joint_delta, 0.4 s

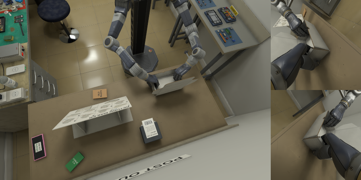R joints 31 67 -63 55 88 -67 -87, 656 -150 23, 40 0 -91, -2 100 0, 8, tips 15 40 124, 22 63 124, 4 63 124, -13 62 120, -27 64 109. L joints 18 59 -45 57 67 -71 -79, 655 75 23, 41 0 -91, -1 100 0, 8, tips 16 -38 123, 21 -61 124, 5 -62 124, -13 -62 120, -28 -62 109. Torso joints 529. Base. Camera 986 -416 983, -33 13 -94, 29 96 3

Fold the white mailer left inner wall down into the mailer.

R500495507510504506514522t500485500i500509501m500507500r500508501l500508500 L500497508502513503495519t500512500i500491501m500494500r500493501l500491500 B500500500
